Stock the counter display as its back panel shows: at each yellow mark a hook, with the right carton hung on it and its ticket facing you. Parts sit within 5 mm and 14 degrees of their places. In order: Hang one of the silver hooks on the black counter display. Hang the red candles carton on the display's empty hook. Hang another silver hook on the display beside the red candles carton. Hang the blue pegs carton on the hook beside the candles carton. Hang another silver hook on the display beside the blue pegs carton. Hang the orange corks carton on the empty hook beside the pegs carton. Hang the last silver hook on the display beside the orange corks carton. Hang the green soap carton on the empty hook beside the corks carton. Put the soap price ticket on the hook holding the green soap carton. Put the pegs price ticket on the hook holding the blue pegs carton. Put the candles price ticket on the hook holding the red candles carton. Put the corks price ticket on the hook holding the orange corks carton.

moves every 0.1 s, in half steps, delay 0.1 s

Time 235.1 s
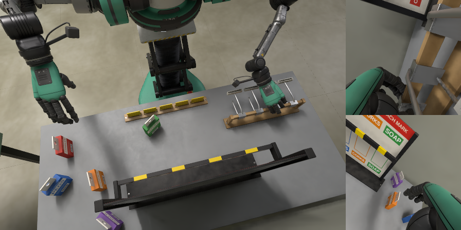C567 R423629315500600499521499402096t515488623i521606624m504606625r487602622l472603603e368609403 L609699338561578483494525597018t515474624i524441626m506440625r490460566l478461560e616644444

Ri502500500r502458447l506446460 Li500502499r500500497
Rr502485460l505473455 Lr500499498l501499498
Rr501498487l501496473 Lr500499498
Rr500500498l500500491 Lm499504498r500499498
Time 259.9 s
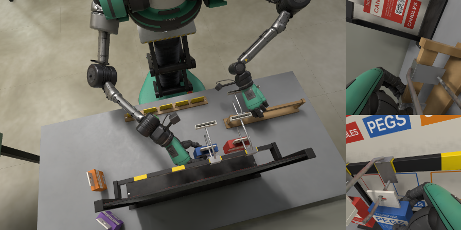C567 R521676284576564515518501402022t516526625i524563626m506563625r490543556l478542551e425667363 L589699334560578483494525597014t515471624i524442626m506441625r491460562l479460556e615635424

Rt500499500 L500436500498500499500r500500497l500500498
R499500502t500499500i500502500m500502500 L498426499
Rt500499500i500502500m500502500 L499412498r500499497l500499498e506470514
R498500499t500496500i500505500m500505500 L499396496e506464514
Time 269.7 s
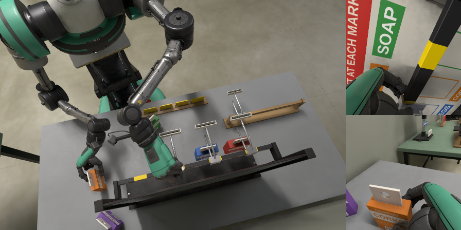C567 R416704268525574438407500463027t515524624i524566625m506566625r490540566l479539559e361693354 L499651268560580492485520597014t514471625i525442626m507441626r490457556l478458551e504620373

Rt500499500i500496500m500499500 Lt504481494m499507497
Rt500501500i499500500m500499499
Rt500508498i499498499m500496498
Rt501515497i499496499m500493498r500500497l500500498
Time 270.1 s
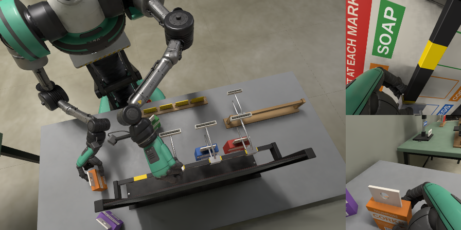C567 R416704268525574438407500463026t515523624i524564625m506564625r490540566l479539559e361693354 L499651268560580492485520597014t515471625i525442626m506441626r490457556l478458551e504620373

Rt501519495i499493498m500491497l501500497 L500502500t502490497i499505498m500504498
Rt501517496i499492498r500500497 Lt499500500i500501500m500501500
R500496500t501517496i499491498m499490497r500500497l501501497 Lt500501500i500499500m500499500
Lt500501500i500498500m500498500
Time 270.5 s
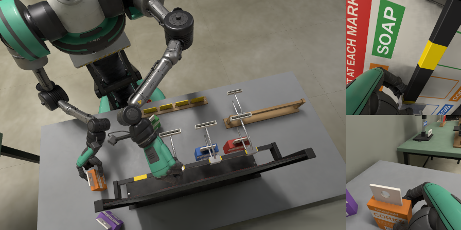C567 R416704268525575438407500463022t515526624i523564625m507563626r490540562l479539556e361693354 L499651268560580492485520597017t514472625i525441626m507440626r490457556l478458551e504620373

R504480501m499491496r500500497l500500498 L499500502t501502500i500498500m500498500
R509454505500496500500r500501497l500500498 L497494503t501503500i500497500m500497500
R525436514498486499500 L486480506t501507500i499490500m500491500r500502503l500502502
R545440526500472500500r500501497l500501498e500494485 L472458511t500511499i499485499m500487499r500503504l501503503
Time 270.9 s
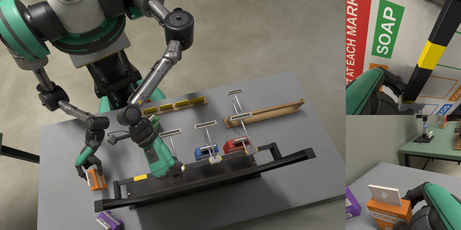C567 R418697269527574439409500459022t515526624i523563626m506563625r490541559l479540553e362693352 L498650268560580493485520597025t515476625i525437626m507436626r490457557l478459551e504619373

R559454534500464500500e499496489 L459442526t500513499i499484499m500484499r500502506l500502505
R565462536500460500500e500496492 L459430548t500507500m500489500
R569466535501458498500m500492497r500501499l500501499e504498493 L482432568r500500503l500500502
R569466535501458498500e505496491 L521436577m500499500r500500502l501500502e554468551
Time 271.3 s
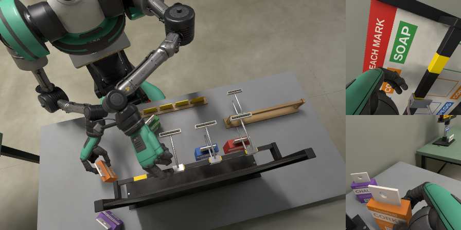C567 R432688276542574448423500437022t515526624i523563626m506563625r490541557l478541552e363692350 L491638277560580492486521597051t515487624i524421625m507421626r490460563l478461556e506614375

R568468537500460500500e507496490 L557446577500500500500t500499500r500500502e566476565
R568466537500460500500r500501499l500501499 L579454573500502500500r500500502e568484574
R569466535500458500500 L587468571500502500500r500500502l500500502e568494582
R567468534500458500500 L591482574500502500500
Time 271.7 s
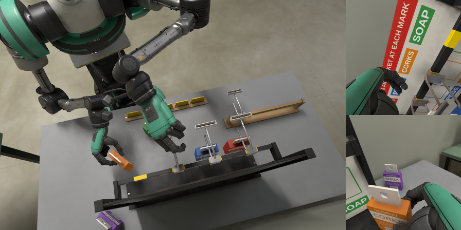C567 R446682284555575463444500417022t515526624i523563626m506563625r490543556l478542551e365690348 L505629292560579490487521597050t515486624i524421625m507421625r490460565l479461558e520610390

R568468532499460498500 L585502579500502500500
R570466533501460498500 L578522581500502500500
R570470531500460500500 L568544582500502500500
R569474528500458500500e521484477 L560558580498502499500
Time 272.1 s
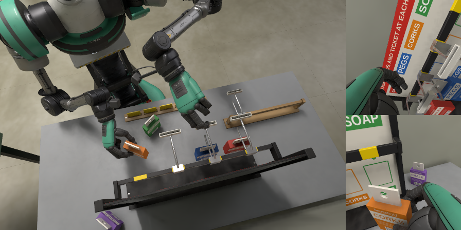C567 R459676290563575477466500406022t515526624i523563626m506563625r490543556l478542551e369689346 L519631306560579489489522597050t515486624i524421625m507421625r490460566l479461559e529613405

R571482521501460498500e520482475 L554566578
R573488513501460498500e513472462 L552570578500502500500
R575498507500460500500e512468458 L552572578500502500500
R575504499500460500500e517470463 L552570580500502500500
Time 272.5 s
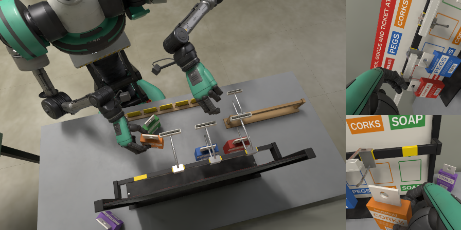C567 R474673295567575496493500400022t515526624i523563626m506563625r490543556l478542551e374685340 L531644321560579487491523597050t515486624i524421625m507421625r490460566l479461559e535621426

R573510494501462498500e524476476 L550570579500502500500
R564512489501468498500e521476477 L552570578
R542510491501478498500e511478478 L553572576498502499500
R518506495 L553574574
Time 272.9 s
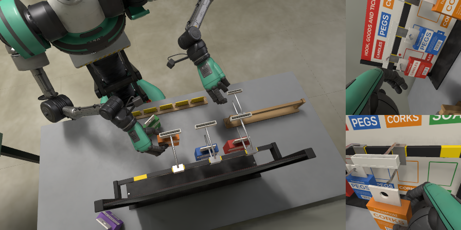C567 R488675294566574512518500402022t515526624i523563626m506563625r490543556l478542551e378680334 L541659337560578486492524597050t515486624i524421625m507421625r490460566l479461559e534625447

L555578560498502499500
L560586538500504500500
R499500498 L559584513
L550570487500502500500
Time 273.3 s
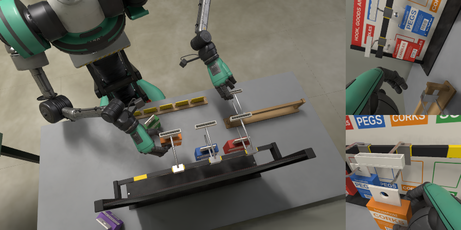C567 R489675294566574514521500402022t515526624i523563626m506563625r490543556l478542551e378678332 L553675347560578484494525597050t515486624i524421625m507421625r490460566l479461559e529626462

L531546478
L513520485
L503504497498500499500
hold
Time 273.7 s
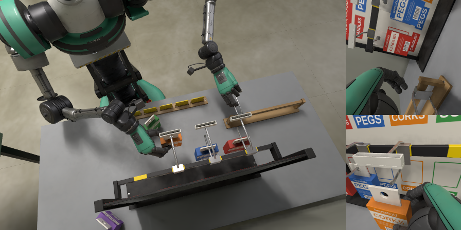C567 R489676294566574514520500402022t515526624i523563626m506563625r490543556l478542551e378678332 L559684344560578483494525597050t515486624i524421625m507421625r490460566l479461559e531628458

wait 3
R500500500
hold
hold
R505502483499498498500 L507510475t500495500i500505500m500505500
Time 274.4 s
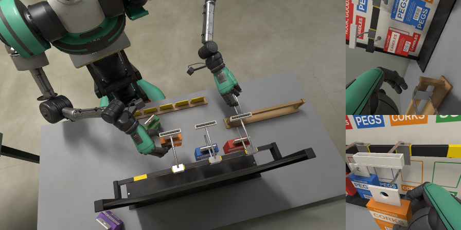C567 R489676294566574514520500402022t515526624i523563626m506563625r490543556l478542551e378678332 L559683344560578482495526596050t515486624i524421625m507421625r490460566l479461559e531628458

R508502465 L517522449
R509502455499498498500 L523532430t500495500i500505500m500505500
R509502455 L527534431t500496500i500505500m500505500e516512425
R509502457 L529538450t500496500i500505500m500505500
